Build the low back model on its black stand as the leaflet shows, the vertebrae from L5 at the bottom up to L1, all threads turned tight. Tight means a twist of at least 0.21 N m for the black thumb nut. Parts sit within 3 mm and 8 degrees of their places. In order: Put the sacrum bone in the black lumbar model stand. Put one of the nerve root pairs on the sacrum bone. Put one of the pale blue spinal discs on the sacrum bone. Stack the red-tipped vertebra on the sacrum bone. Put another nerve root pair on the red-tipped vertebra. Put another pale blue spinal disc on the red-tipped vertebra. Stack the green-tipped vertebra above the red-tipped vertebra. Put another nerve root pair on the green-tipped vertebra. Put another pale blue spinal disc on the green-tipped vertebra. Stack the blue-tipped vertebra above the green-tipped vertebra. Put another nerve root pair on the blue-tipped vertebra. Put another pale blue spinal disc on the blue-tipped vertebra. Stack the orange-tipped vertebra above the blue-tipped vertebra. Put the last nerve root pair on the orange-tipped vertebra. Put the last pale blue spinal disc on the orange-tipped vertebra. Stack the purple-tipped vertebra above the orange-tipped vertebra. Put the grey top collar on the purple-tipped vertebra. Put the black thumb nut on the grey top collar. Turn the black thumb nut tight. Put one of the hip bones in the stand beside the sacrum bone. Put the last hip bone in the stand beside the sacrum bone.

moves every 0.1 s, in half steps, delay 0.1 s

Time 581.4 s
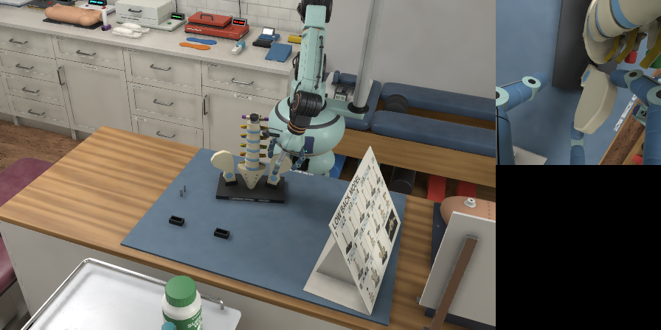C535 R536725578475596509540502592083t500452647i544524647m457523647e562609639

R500500496t500495500i503504500m496504500
Rt500495500i504504500m496504500
R502500498t500497500i503502500m498501500
R504500498i501500500
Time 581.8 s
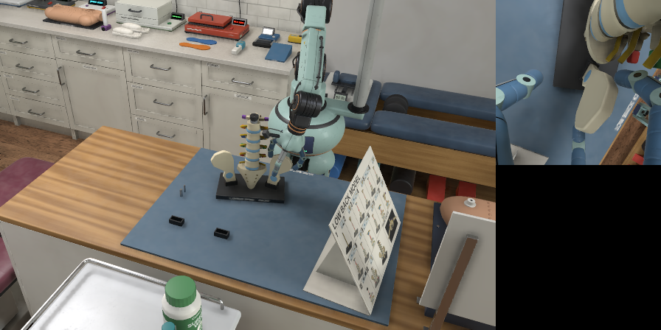C535 R536725578475596509540502592094t500446647i547528647m453528647e562610638

Rt500497500i503501500m497501500
hold
R500500500
Rt500499500
hold
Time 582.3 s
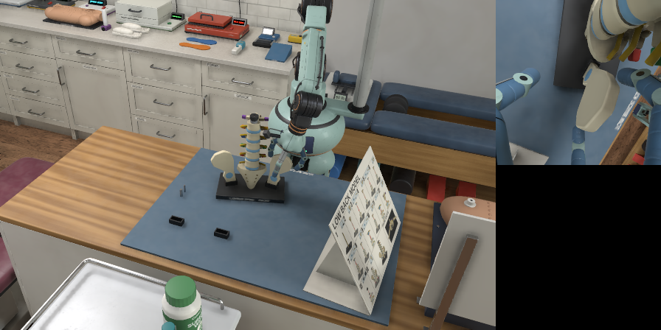C535 R537725577475596509540502592100t500442647i550529647m450529646e562610638

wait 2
R506478497
R511456493500504502500
R507436489505514511500
R498430482508526521500t500506500i495497500m505497500
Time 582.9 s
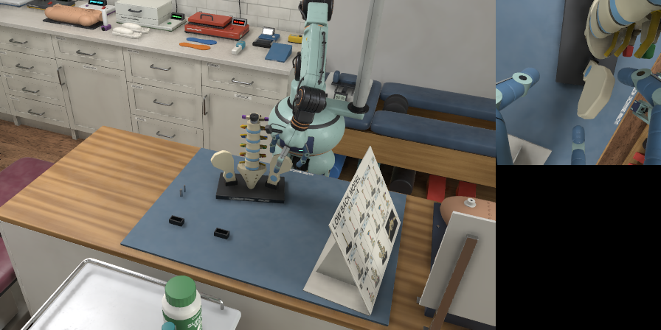C535 R538719577474596510542502591100t500442647i550529647m450529646e563608640

R487438474508538533500t500502500i498499500m502499500
R475452473507548545500t500505500i494496500m507496500
R471460473503550551500t500508500m504497500
R475464475498546552500i496497500m504497500
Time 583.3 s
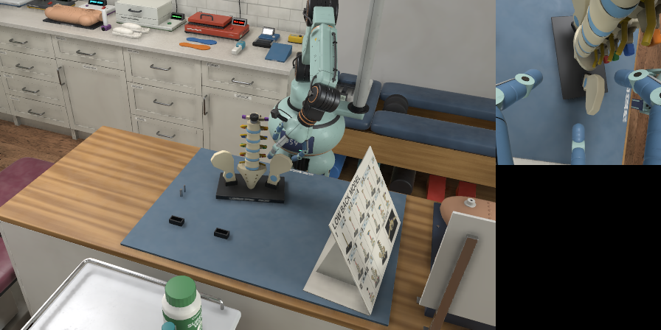C535 R534706572455586525566513574090t500447647i546527647m455526646e566612635

R482470480497536544500t500502500i496498500m504497500
R488478485496526534500t500501500i498499500m502499500
R495488493496514518500t500505499i493496499m507496499
R498496500499504506500t500502500i498499500m502499500
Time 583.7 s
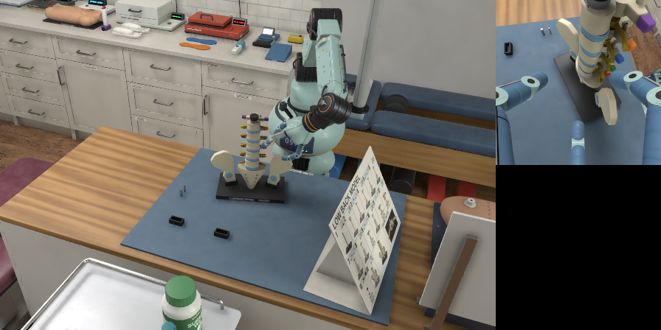C535 R530700568440572536575535556080t500452647i542524647m458524646e568620626

Rt500505499i493496499m507496499
Rt500499500i501501500m499501500
R498504500
R487514505500498500500i503502501m497502501
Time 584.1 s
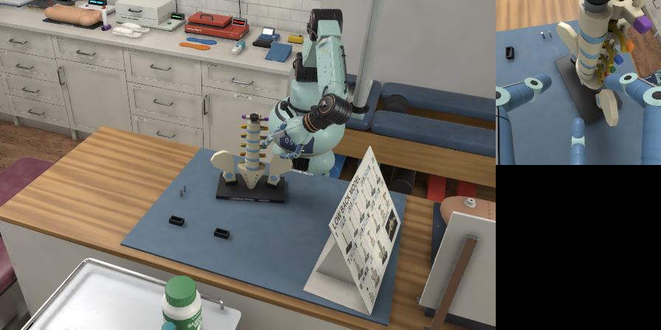C535 R530699568439571536575535556072t500456646i538522646m462521646e568620625

R477524512
R472530515500498500500
R472532515
R477528512
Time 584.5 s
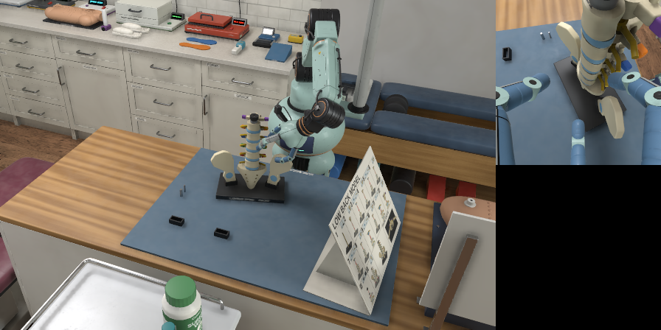C535 R525705571439571536574535557076t500455646i540523647m460523647e567620625

R483520510
R491512511500498502500
R499506512
R503502512500500500500
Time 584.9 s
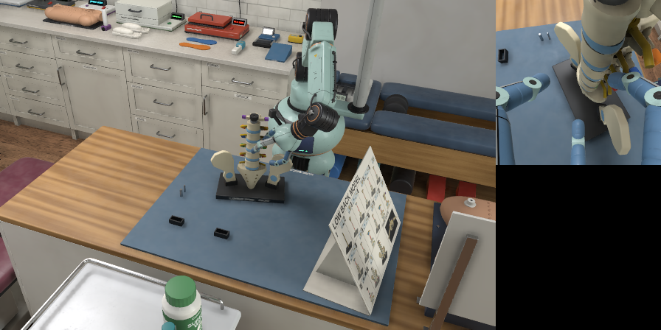C535 R522709573438570535573536558076t500455646i540523647m460523647e565620625

R505500511
R503500506
hold
R500500500
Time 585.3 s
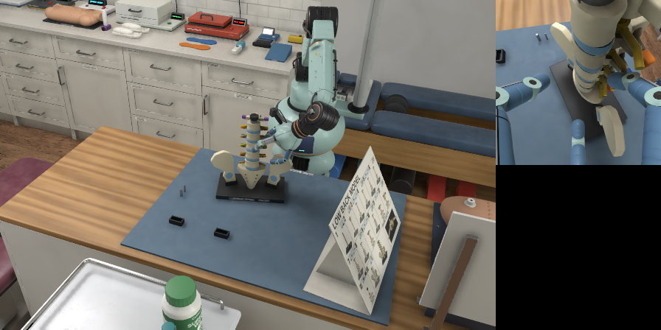C535 R522709575438570535574536558076t500455646i540523647m460523647e565619627

hold
hold
R497500494
R496498485
R504490482
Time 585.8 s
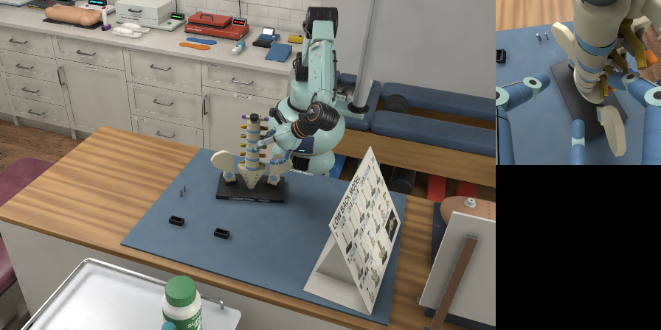C535 R522709574438570535574536558076t500455646i540523647m460523647e565619626

R514480483
R524472482
R530468483
R528468483
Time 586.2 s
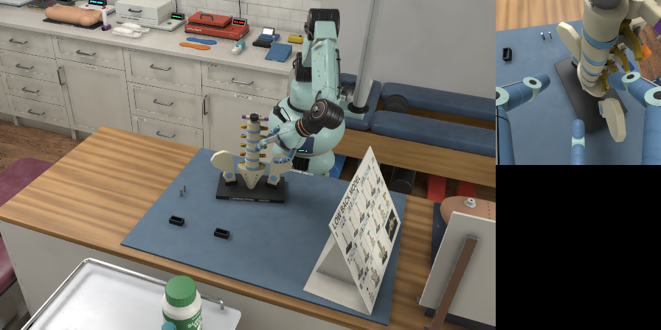C535 R526704570438571535574536558076t500455646i540523647m460523647e566620625

R526470485
R515484492
hold
hold
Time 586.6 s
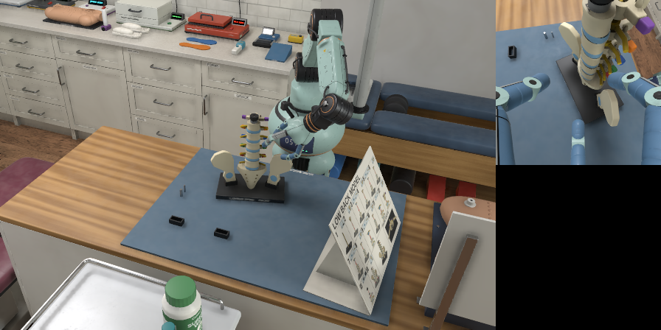C535 R530699568438570535574536558076t500455646i540523647m460523647e569620625

hold
R488498501492514499500
R474496499484532500500
R456496499476552501500
R444494498470566503500
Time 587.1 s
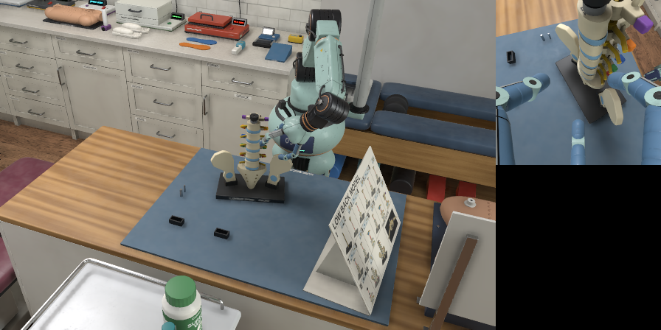C535 R527699568442573538579539547076t500455646i540523647m460523647e567621625

R440490498470572503500
R438490499469574505500
R436488501469576505500
R435486503471576505500
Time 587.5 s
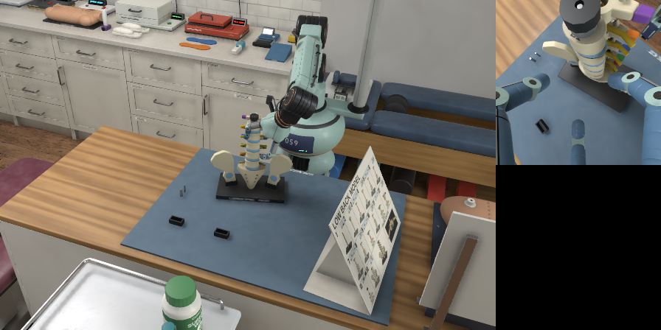C535 R516697568463581545589546491076t500455646i540523647m460523647e556626622

R435486507474576503500
R434484511475576503500
R438482517477574504500
R443484528480576502500
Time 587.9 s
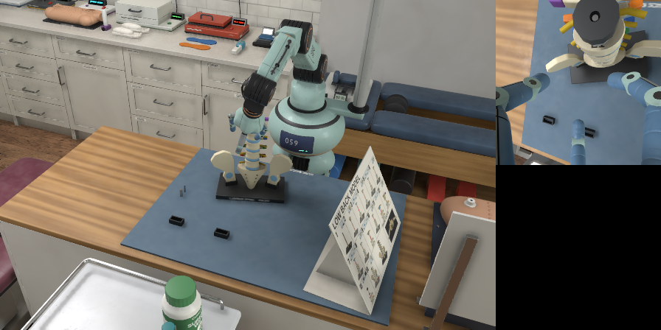C535 R502694569486590542565540435076t500455646i540523647m460523647e543630623

R451484541482578502500
R460486554484578500500
R477490568484580500500
R494496578486576500500
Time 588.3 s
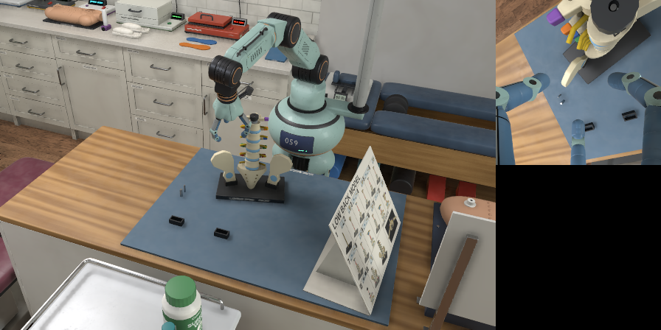C535 R492691577507595531516530406076t500455646i540523647m460523647e534626631

R505498569492562499500
R507500547494544497500
R504502523498524498500
R501500506500508500500
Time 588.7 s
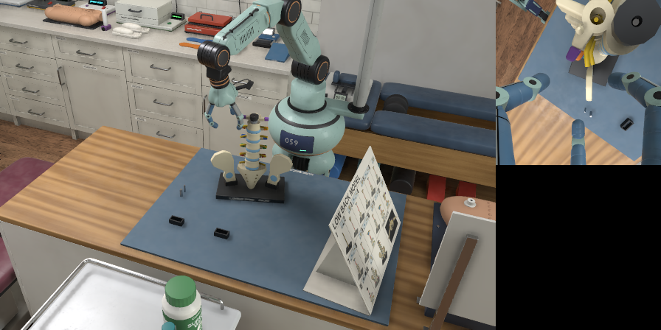C535 R492691591519597517471522407076t500455646i540523647m460523647e534613645

hold
hold
R504514504
R505528507
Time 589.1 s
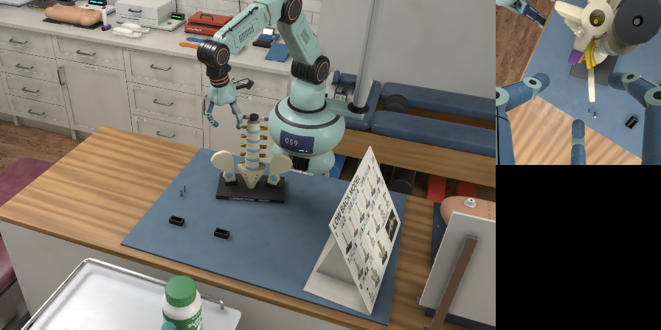C535 R492691591519597517468522408076t500455646i540523647m460523647e535612646

R507536507500500498500
R508538505
R506534505
R506526505
